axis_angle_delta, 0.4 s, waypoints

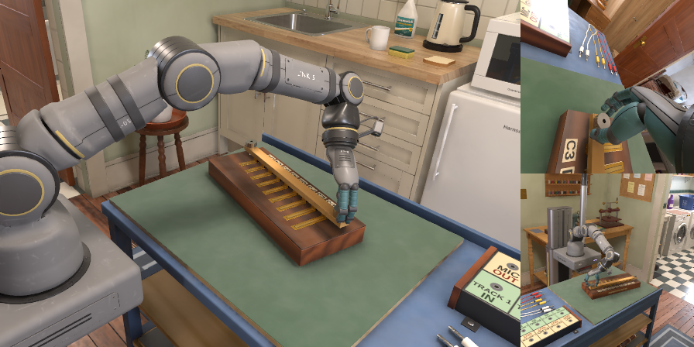R 517 -221 92, 0 0 -100, -72 -69 0, 35, tips 14 15 105, 20 63 105, 5 62 105. Base. Camera -71 -576 540, 63 60 -49, 71 -70 5

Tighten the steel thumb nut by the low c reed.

position: 0.2 0.1 0.3; rotation: 0.01 -0.01 1.00 48.0; gripper: 3.5; thumb: 0.0 0.0 0.0; index: 0.0 -0.1 0.0; middle: 0.0 0.0 0.0
base: 0.0 0.0 0.0
